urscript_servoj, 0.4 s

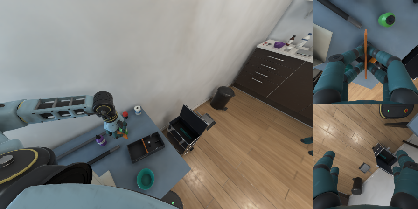R joints 18 107 -5 110 -70 97 108, 370 -433 1195, 0 0 -100, 0 100 0, 112, tips 19 -66 131, 19 66 131, -19 66 131, -19 -66 131. L joints 62 87 -78 140 -103 81 47, 309 287 1001, -1 1 -100, 99 -11 -1, 0, tips 19 7 131, 19 -7 131, -19 -7 130, -19 8 130. Torso joints 801. Base. Head 18 48. Camera 127 24 1500, 64 21 -74, 31 -95 0
servoj([0.3094, 1.8658, -0.0892, 1.9203, -1.2263, 1.6854, 1.8813]) # right
rq_move(0) # right
set_thumb([0.019, -0.066, 0.131]) # right
set_index([0.019, 0.066, 0.131]) # right
set_middle([-0.019, 0.066, 0.131]) # right
set_ring([-0.019, -0.066, 0.131]) # right
servoj([1.0831, 1.5268, -1.3578, 2.4405, -1.7964, 1.4217, 0.8157]) # left
rq_move(255) # left
set_thumb([0.019, 0.007, 0.131]) # left
set_index([0.019, -0.007, 0.131]) # left
set_middle([-0.019, -0.007, 0.130]) # left
set_ring([-0.019, 0.008, 0.130]) # left
set_torso([0.801])
set_base([0.000, 0.000, 0.0000])
set_head([0.3122, 0.8386])

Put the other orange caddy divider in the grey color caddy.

servoj([0.3159, 1.8654, -0.0935, 1.9205, -1.2250, 1.6875, 1.8807]) # right
servoj([1.1222, 1.0076, -1.4605, 2.2357, -1.9261, 1.5050, 0.6546]) # left
rq_move(254) # left
set_thumb([0.019, -0.003, 0.127]) # left
set_index([0.019, 0.008, 0.123]) # left
set_middle([-0.019, 0.007, 0.123]) # left
set_ring([-0.019, -0.007, 0.123]) # left
set_base([0.000, 0.000, -0.0005])
